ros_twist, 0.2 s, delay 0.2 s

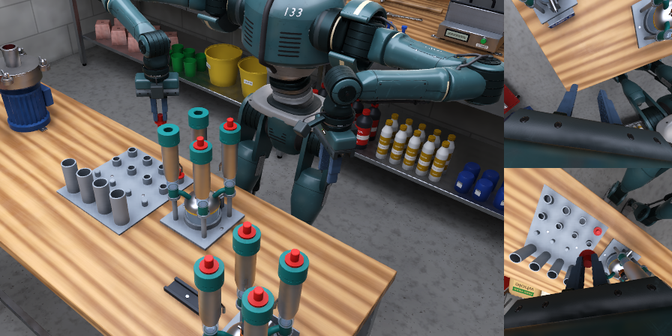R 350 -197 240, 1 0 -100, -69 73 -1, 14. L 357 322 307, 0 0 -100, -62 -79 0, 38. Base. Camera 1140 658 949, -65 -45 -61, -59 81 4

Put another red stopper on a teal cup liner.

right_twist: {linear: {x: 0.094, y: 0.133, z: 0.172}, angular: {x: 0.00, y: 0.00, z: 0.00}}
right_gripper: {position: 0.000}
left_twist: {linear: {x: 0.000, y: 0.000, z: 0.000}, angular: {x: 0.00, y: 0.00, z: 0.00}}
left_gripper: {position: 0.038}
cmd_vel: {linear: {x: 0.000, y: 0.000}, angular: {z: 0.00}}
